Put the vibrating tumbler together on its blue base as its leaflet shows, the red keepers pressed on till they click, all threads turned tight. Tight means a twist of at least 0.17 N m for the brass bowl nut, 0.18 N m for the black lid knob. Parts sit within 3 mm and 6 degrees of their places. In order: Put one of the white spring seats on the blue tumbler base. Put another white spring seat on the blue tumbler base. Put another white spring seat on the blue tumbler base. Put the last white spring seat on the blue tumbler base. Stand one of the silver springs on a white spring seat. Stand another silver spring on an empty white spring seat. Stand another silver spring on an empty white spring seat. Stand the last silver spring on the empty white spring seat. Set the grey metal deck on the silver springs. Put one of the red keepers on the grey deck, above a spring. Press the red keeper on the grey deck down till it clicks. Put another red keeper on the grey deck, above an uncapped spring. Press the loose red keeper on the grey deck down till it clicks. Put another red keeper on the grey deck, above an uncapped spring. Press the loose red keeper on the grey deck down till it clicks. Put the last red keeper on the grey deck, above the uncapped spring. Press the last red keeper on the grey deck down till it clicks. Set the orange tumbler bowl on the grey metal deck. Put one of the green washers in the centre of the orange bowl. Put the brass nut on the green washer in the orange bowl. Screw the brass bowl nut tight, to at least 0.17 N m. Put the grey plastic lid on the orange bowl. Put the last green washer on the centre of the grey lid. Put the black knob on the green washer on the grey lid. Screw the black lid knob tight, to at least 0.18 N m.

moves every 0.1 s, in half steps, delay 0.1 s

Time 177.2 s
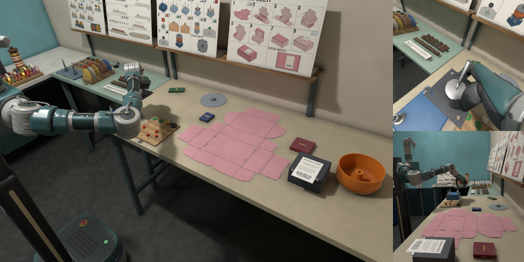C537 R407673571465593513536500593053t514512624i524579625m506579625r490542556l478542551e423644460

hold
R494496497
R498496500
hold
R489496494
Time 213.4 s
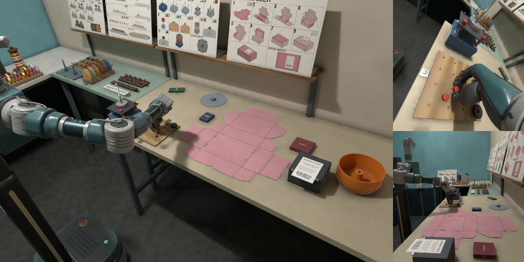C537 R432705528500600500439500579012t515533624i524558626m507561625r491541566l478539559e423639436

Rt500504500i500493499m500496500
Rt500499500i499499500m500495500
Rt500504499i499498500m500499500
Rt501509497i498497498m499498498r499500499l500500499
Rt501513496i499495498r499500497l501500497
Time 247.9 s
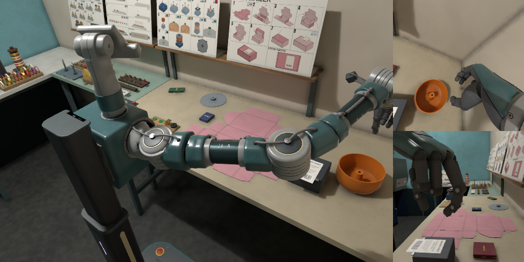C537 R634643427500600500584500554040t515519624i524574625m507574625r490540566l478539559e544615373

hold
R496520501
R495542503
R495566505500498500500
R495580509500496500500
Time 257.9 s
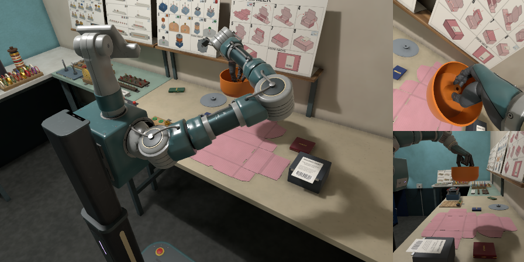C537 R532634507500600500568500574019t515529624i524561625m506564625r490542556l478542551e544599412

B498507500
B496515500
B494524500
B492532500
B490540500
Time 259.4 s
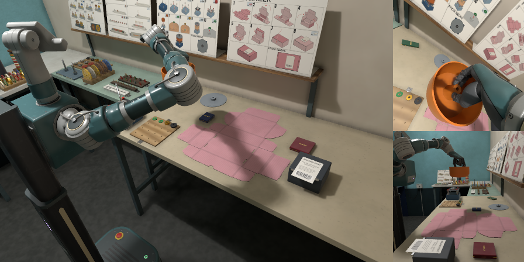C537 R463634538500600500568500574019t515529624i524561625m506564625r490542556l478542551e475599442

B483569501
B484566501
B484562500
B486558500
B487553500
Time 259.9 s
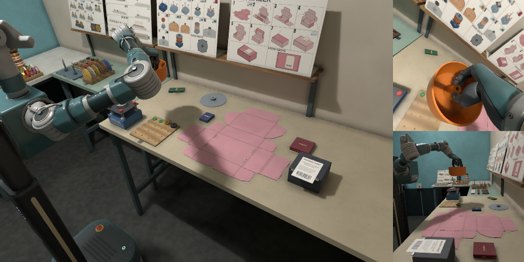C537 R431634552500600500567500574019t515529624i524561625m506564625r490542556l478542551e443599456

B489547500
B490540500
B492532500
B494524500
B496517500
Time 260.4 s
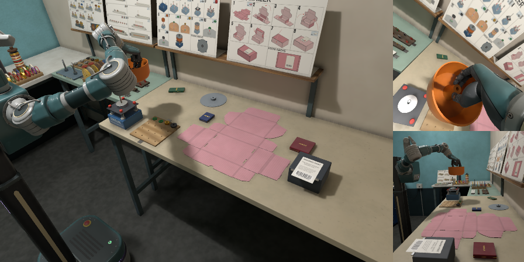C537 R412634560500600500567500574019t515529624i524561625m506564625r490542556l478542551e424599464

B498509500
hold
hold
hold
hold
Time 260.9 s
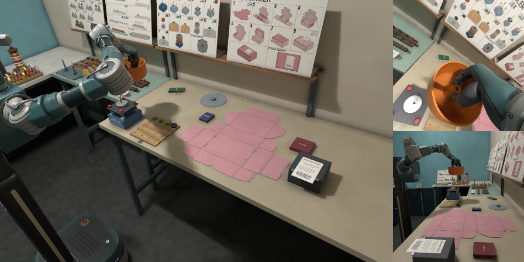C537 R411635561500600500567501574019t515529624i524561625m506564625r490542556l478542551e422599465

hold
hold
hold
hold
R480500499
R462502500
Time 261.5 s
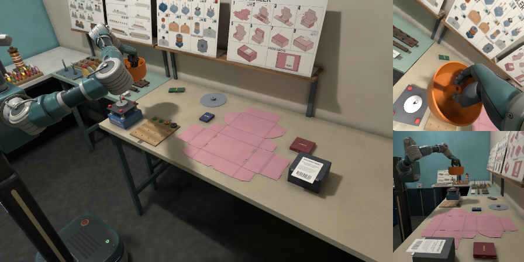C537 R410634561500600500567500574019t515529624i524561625m506564625r490542556l478542551e422599466

R445502502502500500500
R441502501
R437504501504500499500
R439504501
R445504502
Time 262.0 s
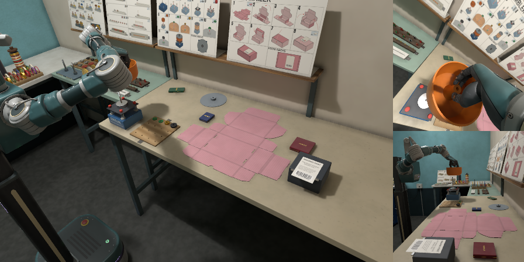C537 R396636562500600502568498574019t515529624i524561625m506564625r490542556l478542551e421597471

R455504502
R468508499500500502500e495492509
R478512499e500498502
R490514499
R496516499
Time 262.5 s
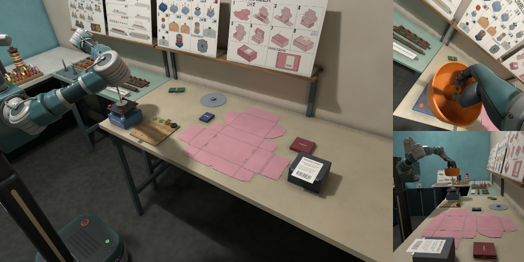C537 R388638562499600502567499574019t515529624i524561625m506564625r490542556l478542551e419596474

R498514500
R496512499
R496512499
R496510499
R498506500
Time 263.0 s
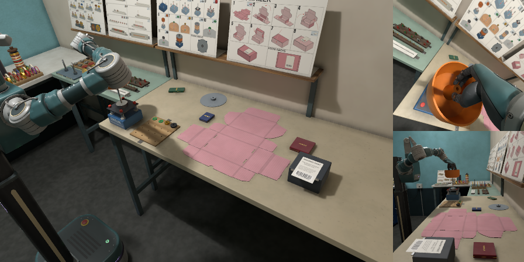C537 R388642562499600502567499574019t515529624i524561625m506564625r490542556l478542551e420598474

hold
hold
hold
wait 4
R498510500
R498526500
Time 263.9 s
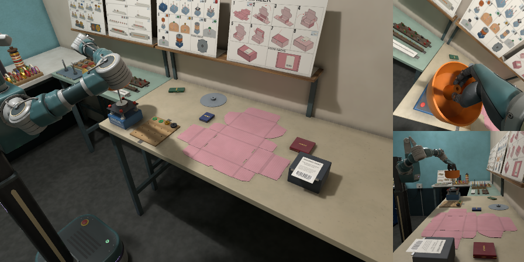C537 R388644562499600502567499574019t515529624i524561625m506564625r490542556l478542551e420599474

R498544500
R498552500
R498560500e506524503
R498562500
R498558500
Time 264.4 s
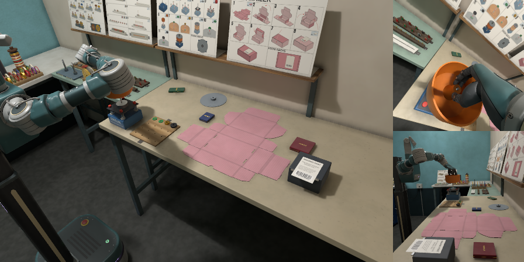C537 R388658562499600502567499574019t515529624i524561625m506564625r490542556l478542551e422605475

R496552499
R496540499
R496528499
R496518499
R498512500
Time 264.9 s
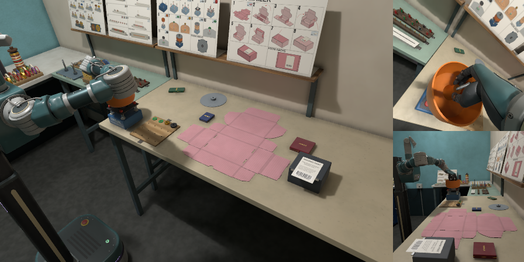C537 R388668562499600502567499574019t515529624i524561625m506564625r490542556l478542551e423610477

R498506500
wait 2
Rt501510498i499495499m500495498
Rt501500500i500500501m500499500
Rt500499500i500501500m500501500
Rt500499500i500502500m500502500
R496494499t500499500i500502499m500502500
R496482499t500498500i500503500m500503500
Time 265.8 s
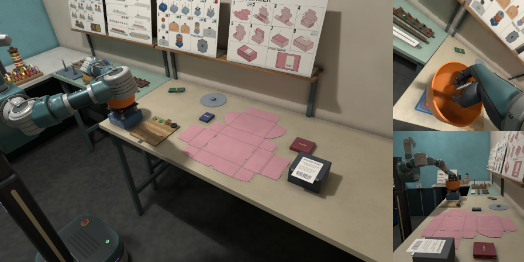C537 R388669562499600502567499574023t515526624i524563626m506566625r490542556l478542551e423611477

R496466499t500492500i500511500m500508500r500500503l501498502e497476495
R496454499t500493500m500508500r500499504l501498503e497474493
R496444499r500498507l501498506e497474492
R498438500i499502500l500500504e495472491
R498438500r500500504l500500502
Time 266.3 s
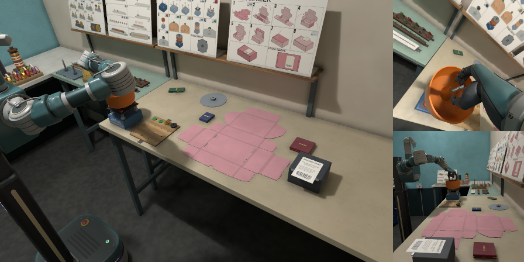C537 R388658562499600502567499574040t515520624i524574626m506574626r490541561l479539556e422604475

R496448499r500500502l500500502
R496468499r500500502l501499502
Rr500500502l501499502
hold
Rr500500501l500500501
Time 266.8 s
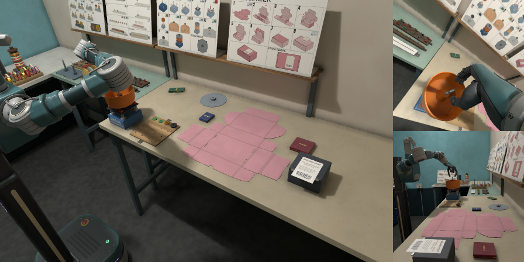C537 R388649562499600502567499574040t515519624i523574626m506574626r490540566l479539559e421601475

hold
Rt500497501i499505501m499496498
R496498499t500488502i497515502m499482487
Rt500477500i495524500m499470467
Rt501474498i495525497m500475458
Rt501480497i495517496m501488464
hold
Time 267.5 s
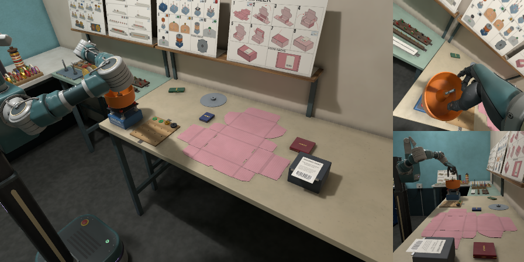C537 R388649562499600502567499574063t515494625i518601625m505544587r490540566l478539559e421601475

Rt500496499m501500492
hold
Rm500500499
hold
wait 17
R517506496t500501500i499495501
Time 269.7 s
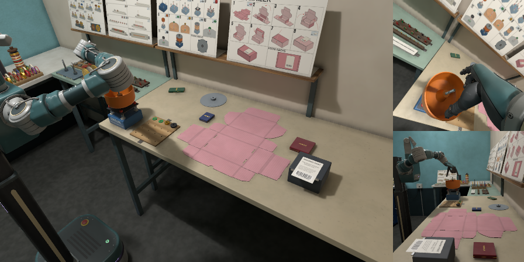C537 R388649562499600502567499574072t515487623i516606624m506543574r490540566l478539559e421601475

R537514495t500507502i499487502
R560520493500494498500t500511501i500483497
R574526493500486498500t500514501i500486494
R586534490500474498500t500512497i500489487
R590544491500464500500t500510492i501489485e517542428
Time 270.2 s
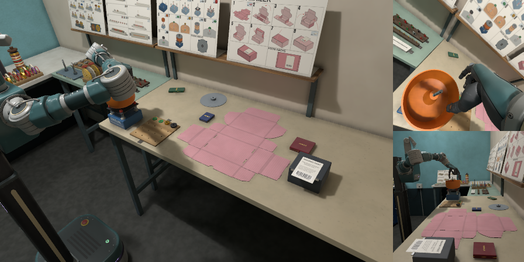C537 R404655560500600502560499580046t515503624i515584618m506543574r490540566l478539559e425608463

R580562492498454498500t500511485i501489489e511540439
R564582493498448498500t501510485i501494495
R545598497500446498500t501511489i500497499
R533602499500446498500t499501500i500498500
R525604498500450498500t499503501i501494498m500500498r500500498l500501499
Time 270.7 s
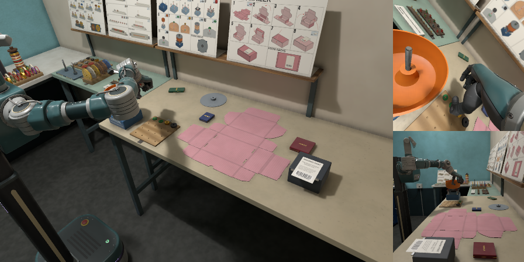C537 R421677559500600500519500598026t516518608i516574608m506543574r490540566l478539559e427620453

R523602497500456500500t500502499i500498500m499500500r500499500l501500500
R523592497500466500500t501501497m500500501r500500501e501536510
R518576499500478500500t501500497m500500501r500500501
R512558500500490498500t500502499
R508544499t500505499i501496499m500500499r500500499l500500499
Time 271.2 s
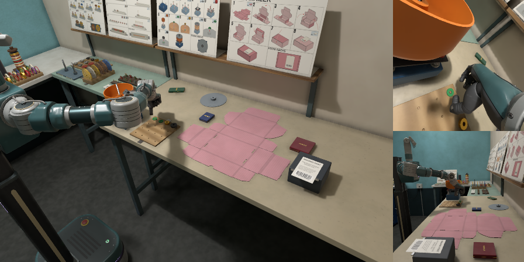C537 R426699558500600500492500600024t517519606i517572607m506544574r490540566l479539560e427629455

R504522499t500501500i500501500m501500500r500500499l500501500
R498506498500500500500t500501500i500499500m500500499
Ri499502500m500500501r500500501l500500501
Ri500501500
R498502500
R498512502
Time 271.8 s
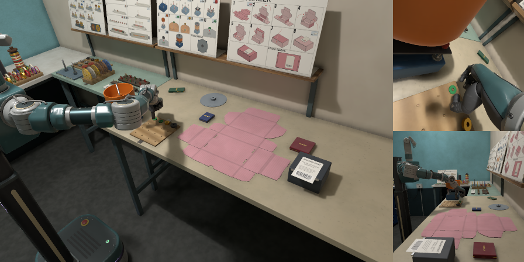C537 R427702558500600500492500600021t516522606i517572607m506543575r490540566l479539560e427631455

R496524501
R496526501
R496520499
R496512499
R496510499
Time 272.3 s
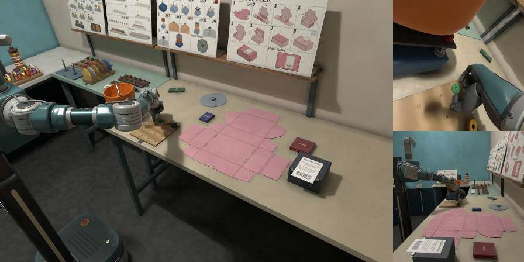C537 R427708558500600500492500600021t516522606i517572607m506543575r490540566l479539560e427633456

R498510500
R498512500
hold
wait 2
Rt501505500i500496501
hold
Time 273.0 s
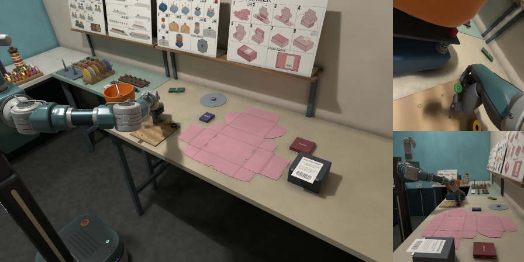C537 R427710558500600500492500600021t516522606i517572607m506543575r490540566l479539560e427634457

Ri500496500
Ri500495500
Rt500501500
Rt500502500i500496500
Rt500503500i500496500
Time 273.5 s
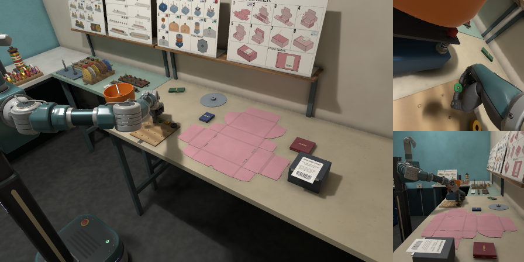C537 R427710558500600500492500600012t517527606i518564607m506543575r490540566l479539560e427634457

Rt500503500i500496500
Rt500500499i500499500m500500499
Rt501503498i501497498m500500498r500500498l500500498
R496498499m500500497r500500497
R496488499t501504499i501496499m500500497l501500497
R496480499i501495498m500500497r500500497
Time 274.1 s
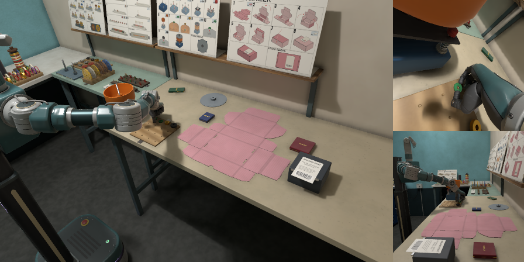C537 R427709558500600500492500600010t518529606i518564607m506544572r490540564l479539558e427634457

R496474499t500504499i501494498m500500497r500500497l501501497
R494468501t500505498i501493497m500500497r500500497
R490458501t500506497i501492497m500500497r500500497l500500498e502476498
R486442502t500507497m500500497l500500498e501474492
R482428501t500508496i501491496m500500497r500501498l500500498e501472490
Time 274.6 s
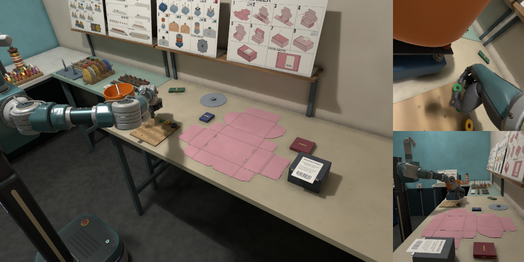C537 R426700558500600500492500600010t518529607i518563608m506544567r490540560l479540554e427629455

R478414501e501468490
R478406501m500501497r500501498l500501498e499464490
R476396500
R476396500
R473394502m500501499r500501499l500501499
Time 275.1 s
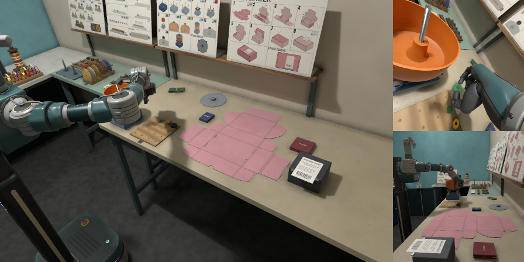C537 R421675559500600500492500600010t518529607i518563608m506545563r490541557l478541552e427620453

R475396502
R465402503e497462510
R449412505r499501499e494458511
R426434505
R410464507
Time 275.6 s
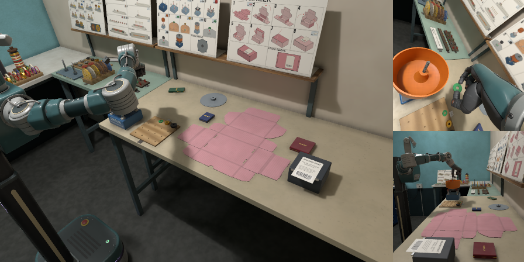C537 R410652560500600500492500600011t518529607i518563608m506545563r490542556l478542551e426611455

R408484509
R416496508
R430500506
R447500504
R465498503
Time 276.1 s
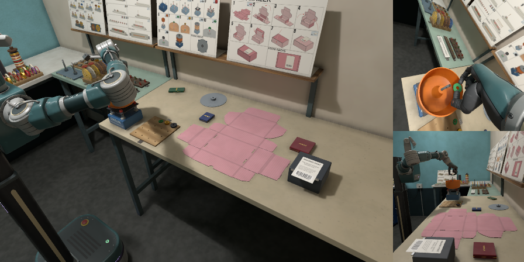C537 R391650562500600500492500600011t518529607i518563608m506545563r490542556l478542551e425607461

hold
R494500499
hold
R496500499
R496504499
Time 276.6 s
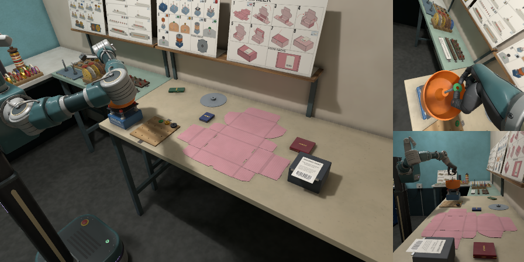C537 R389650562500600500492500600011t518529607i518563608m506545563r490542556l478542551e425607462

R496510499
R496514499t499508496e500498498
R496512499e500498498
R496510499
R496510499
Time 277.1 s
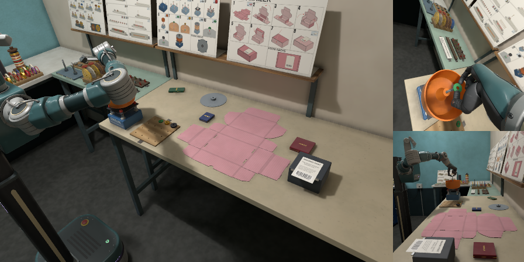C537 R389653562500600500492500600011t517529607i518563608m506545563r490542556l478542551e425607462

R498510500
R498510500
R498508500
hold
hold
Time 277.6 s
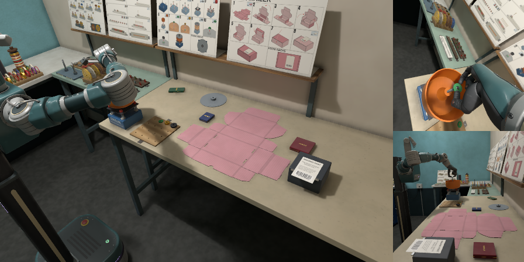C537 R389655562500600500492500600011t517529607i518563608m506545563r490542556l478542551e425608462

R496498499
hold
R496504499
R496514499
R498526500
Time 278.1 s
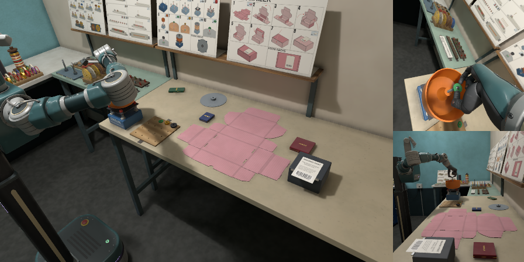C537 R389657562500600500492500600011t517529607i518563608m506545563r490542556l478542551e425609462

R498534500
R498538500
R498536500
R498532500
R498526500
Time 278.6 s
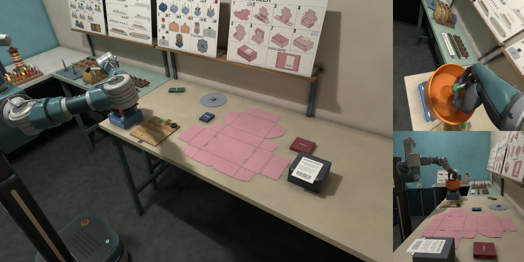C537 R389666562500600500492500600011t517529607i518563608m506545563r490542556l478542551e426613463

R496520499
R498516500
R498510500
hold
R496502499
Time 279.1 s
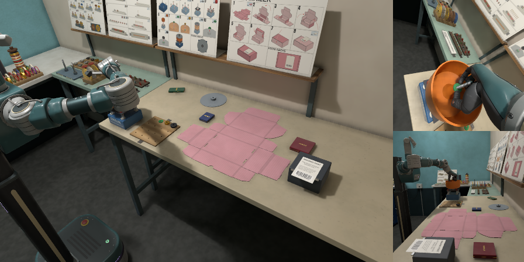C537 R389669562500600500492500600011t517529607i518563608m506545563r490542556l478542551e426615463

hold
hold
hold
Rt499506497i501493497
Rt500502499i501497499
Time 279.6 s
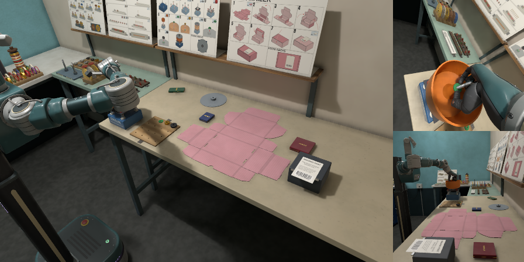C537 R389669562500600500492500600011t517529607i518563608m506545563r490542556l478542551e426615463

Rt500499500i500501500
Rt500498500
Rt500497500i499502500
R498498500t500496500i499505500m500499502r500499501l500499501
R498490500t499494500i499508500m500499505r500497503l500500503
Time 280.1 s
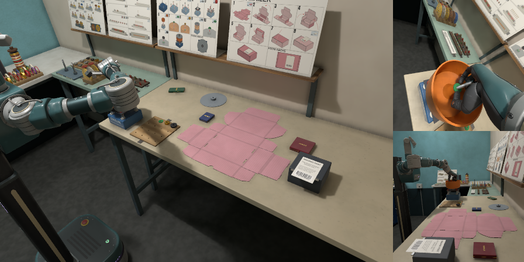C537 R389669562500600500492500600015t517526607i517566608m506545563r490542556l478541551e426615463

R498480500m500500506r500498506l500499503
R496470499m500500506l501497504e499484496
R496460499m500500506l501498505e496478499
R496450499m500499505r500500502l500500503
R496442499r500500502l500501503
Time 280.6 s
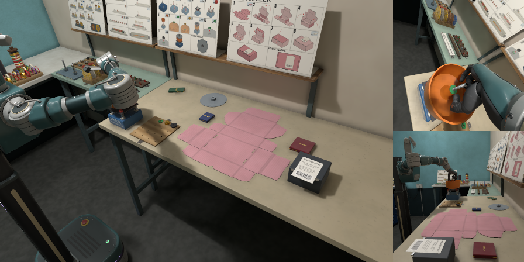C537 R389661562500600500492500600022t516521607i517572608m506544573r490540563l478539557e426611462

R496444499r500500502l501500502
R496452499r500500502l501500501
R496470499r500500502l501500501
hold
hold
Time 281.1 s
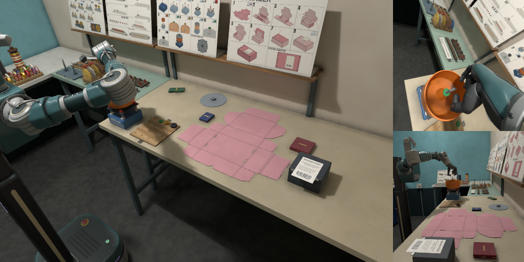C537 R389651562500600500492500600022t516521607i517572608m506544574r490540566l479539560e425607462

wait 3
Rt501499503i500503505m500500504
Rt501490513i501514514m499505523
Rt501478517i503525516m498528544
Rt499471512i505527510m498552544
Rt499476504i505515503m498555527
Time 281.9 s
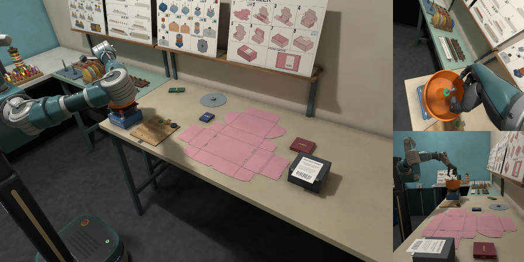C537 R389652562500600500492500600054t517506622i518593624m504557609r490540566l479539560e425607462

Rt498487499i505506500m503538508
Ri503503499m502517500
Rm502506500
hold
hold
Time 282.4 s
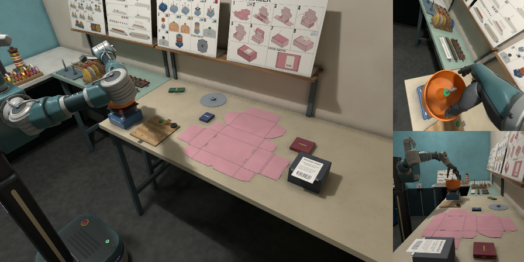C537 R389652562500600500492500600096t515488623i524606624m506606625r490540566l479539560e425607462

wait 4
R500500498t500502501i500498501m500499500
R517500492t500511502i500490502m500494500
R538502487t500517501i500484501m500488499
R562502479m500489500e504510460
R576502475t500509499i500491499m500488500
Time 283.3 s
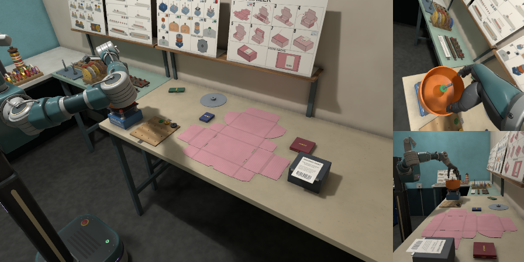C537 R396652559500600500492500600075t515503625i524591626m506596625r490540566l479539560e426609457

R590502469t500510500i500490500m500487500
R598506466t500513500i500487500m500488500
R602512466t500513500i500488500m500488500
R600520468t500505500i500495500m500488500e501522466
R587544470t500502500i500495500m500495500e500524470
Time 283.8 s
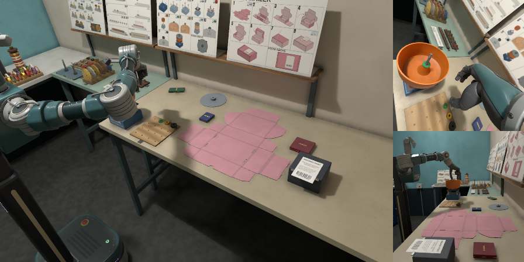C537 R422655551500600500492500600044t515518624i524576625m506578625r490540566l479539560e426615446

R572570476t500502500m500495500e501528480
R555592482e502534488
R544598486e501532492
R536602487t500507499i500496499m500496499r500501498l500500498
R536600487t500501500i500499500m500499500r500501500l500499500
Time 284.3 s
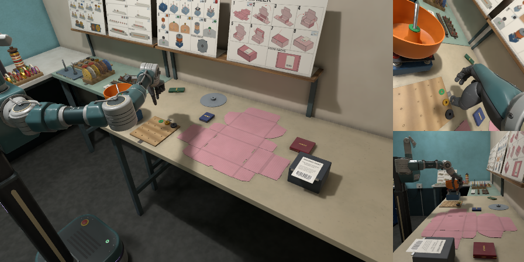C537 R437678546500600499492501600036t515521624i524572625m506572625r490540565l479539559e427622442

R532590489i500501500m500501500r500500501
R528576490l500500501
R519556493
R513542494
R507522497
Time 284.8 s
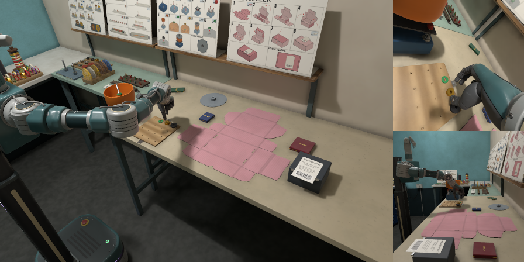C537 R445696544500600500492500600037t515521624i524573625m506573625r490540566l478539560e427630443

hold
hold
hold
R496512501
R496524501
R496526501
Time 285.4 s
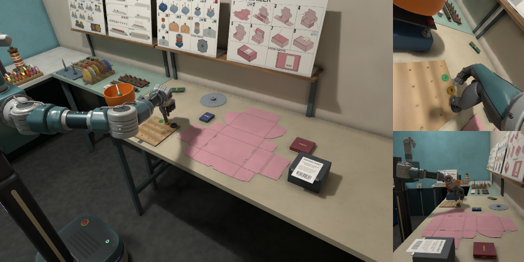C537 R445699544500600500492500600037t515521624i524573625m506573625r490540566l478539560e427631444

R496516501e501504508
R496512501e501502508
R496508499e500502502
R496510499e500506502
R496510499e500504502
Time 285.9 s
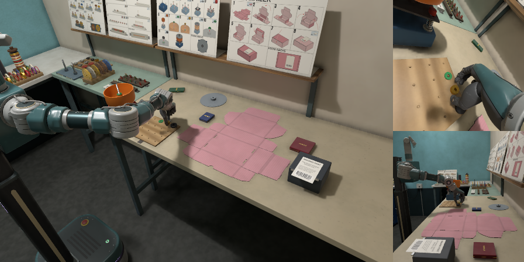C537 R445704544500600500492500600037t515521624i524573625m506573625r490540566l478539560e427632445

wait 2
R498498500
hold
Rt500503500i500498500m500498500
Rt500505500i500496500m500495500
Ri500496500
